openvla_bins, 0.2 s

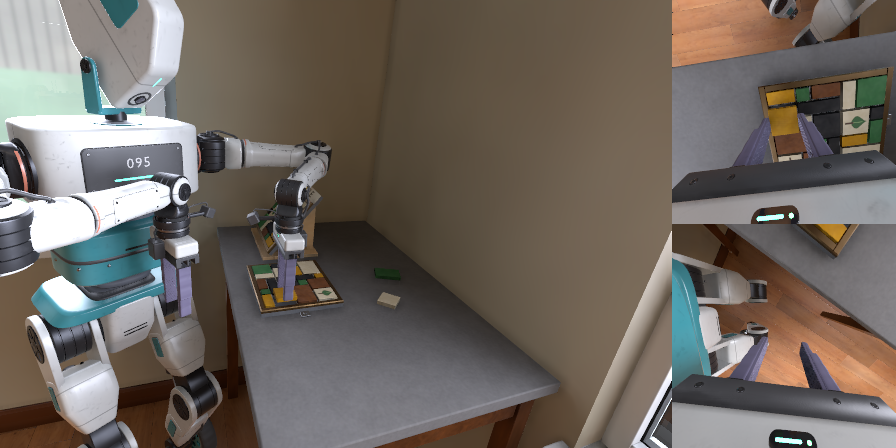R -349 173 802, -9 93 35, 71 31 -63, 60. L -131 168 940, -10 93 35, -36 -36 86, 51. Base. Camera 548, 9 -93 -35

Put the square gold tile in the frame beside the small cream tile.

128 128 128 128 128 128 120 128 134 131 128 128 128 84 128 128 128
